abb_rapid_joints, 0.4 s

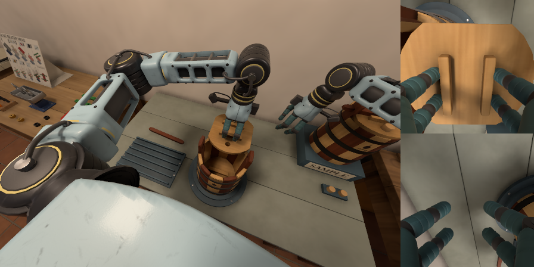R joints 95 29 -97 74 104 -78 -134, 564 -102 225, 1 21 -98, -100 3 0, 36, tips 18 -26 131, 19 26 131, -19 26 131, -19 -25 131. L joints 89 31 -80 108 -89 100 85, 419 69 262, 0 1 -100, 99 14 1, 57, tips 18 36 131, 19 -37 131, -19 -37 131, -19 36 131. Torso joints 706. Base. Head 28 55. Camera 119 34 635, 50 27 -82, 47 -88 0
T_ROB_R: MoveAbsJ [95.3,28.7,-96.7,74.1,103.8,-78.3,-134.2], vmax, fine, tool0;
T_ROB_R: g_MoveTo 36.2;
T_ROB_R: Set_thumb [18.3,-26.1,130.8];
T_ROB_R: Set_index [18.6,26.3,130.6];
T_ROB_R: Set_middle [-18.6,26.4,130.9];
T_ROB_R: Set_ring [-18.6,-25.5,131.0];
T_ROB_L: MoveAbsJ [88.7,31.0,-79.9,108.1,-88.6,99.7,85.3], vmax, fine, tool0;
T_ROB_L: g_MoveTo 56.6;
T_ROB_L: Set_thumb [18.2,35.9,130.5];
T_ROB_L: Set_index [18.6,-36.9,131.0];
T_ROB_L: Set_middle [-18.6,-37.1,131.3];
T_ROB_L: Set_ring [-18.6,35.8,131.0];
Set_torso [706.3];
Set_base [0.0,0.0,0.0];
Set_head [28.1,55.0];

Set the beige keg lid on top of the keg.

T_ROB_R: g_MoveTo 36.7;
T_ROB_R: Set_thumb [18.3,-26.2,130.8];
T_ROB_R: Set_index [18.6,26.1,130.6];
T_ROB_R: Set_middle [-18.6,26.5,130.8];
T_ROB_R: Set_ring [-18.6,-25.1,130.6];
T_ROB_L: MoveAbsJ [87.8,33.1,-78.9,119.2,-86.8,99.3,93.8], vmax, fine, tool0;
T_ROB_L: g_MoveTo 41.4;
T_ROB_L: Set_thumb [18.1,24.8,128.8];
T_ROB_L: Set_index [18.6,-17.9,127.9];
T_ROB_L: Set_middle [-18.6,-19.0,128.8];
T_ROB_L: Set_ring [-18.6,18.0,127.9];
Set_base [0.0,-0.1,0.0];
